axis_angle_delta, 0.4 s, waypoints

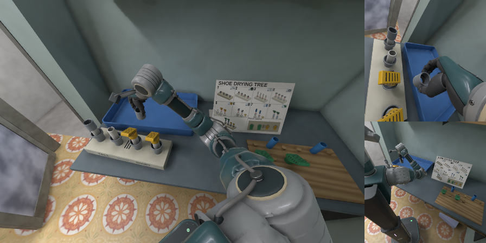R 568 -153 1075, 4 1 -100, 100 8 4, 34, tips 15 22 124, 23 70 125, 6 71 125, -11 43 56, -22 42 51. Base. Head -37 48. Camera 117 -51 1476, 53 -40 -75, -60 -80 0

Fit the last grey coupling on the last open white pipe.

position: 5.9 12.8 0.5; rotation: -0.01 0.97 0.22 1.8; gripper: 1.9; thumb: 0.1 1.3 -0.3; index: -0.1 -0.7 -0.2; middle: 0.0 -0.6 -0.2; ring: 0.0 0.0 0.0; little: 0.1 0.0 0.0
base: 0.0 0.0 0.0
